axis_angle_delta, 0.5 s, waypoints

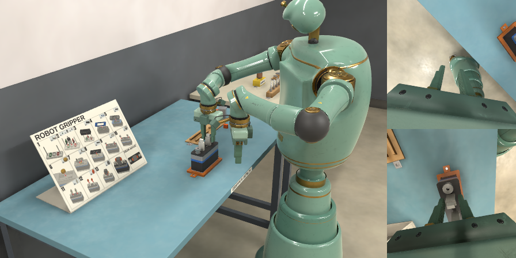R 436 -55 120, 0 -1 -100, -81 59 0, 32. L 377 244 185, 1 0 -100, -11 -99 0, 32. Base. Camera 644 1450 845, -9 -91 -41, -99 10 -2

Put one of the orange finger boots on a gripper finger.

right position: -0.1 -0.2 3.1; rotation: 0.08 0.95 -0.31 0.1
left position: 0.0 0.0 0.0
base: 0.0 0.0 0.0
